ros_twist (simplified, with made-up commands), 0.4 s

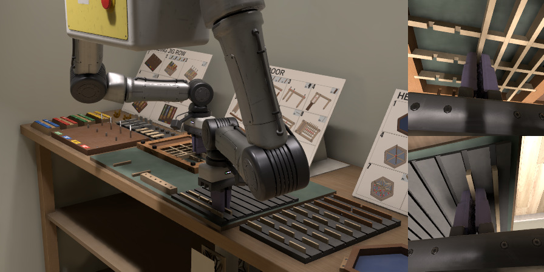R 186 -55 34, 1 0 -100, -100 0 -1, 5. L 399 320 42, 0 0 -100, 1 100 0, 4. Base. Camera -652 -1125 581, 57 78 -27, 80 -59 -1

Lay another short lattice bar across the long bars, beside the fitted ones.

right_twist: {linear: {x: 0.000, y: 0.001, z: 0.062}, angular: {x: 0.00, y: 0.00, z: 0.00}}
right_gripper: {position: 0.000}
left_twist: {linear: {x: -0.003, y: -0.002, z: 0.012}, angular: {x: -0.01, y: 0.01, z: -0.01}}
left_gripper: {position: 0.019}
cmd_vel: {linear: {x: 0.000, y: 0.000}, angular: {z: 0.000}}
